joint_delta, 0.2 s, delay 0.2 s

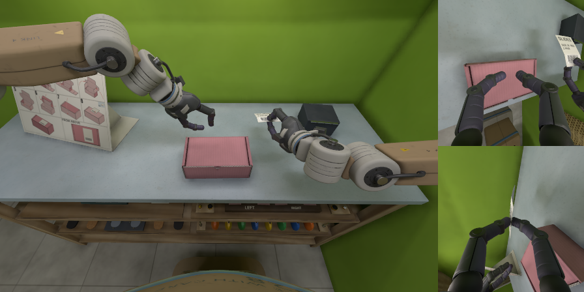R joints 79 43 -109 127 17 -70 -98, 507 -160 163, 90 20 -38, -37 -8 -92, 0, tips 0 -7 145, 0 5 146. L joints 102 20 -99 88 -53 4 -105, 499 41 154, 27 -46 -85, -1 -88 47, 17, tips 0 17 146, 0 -17 147. Torso joints 487. Base. Head 0 50. Camera 100 -1 532, 64 0 -77, 0 -100 0

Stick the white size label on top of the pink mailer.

R377305653491390324488500t500509496i500486493 L500501500501500500500499t500500500i500500501 B500500500
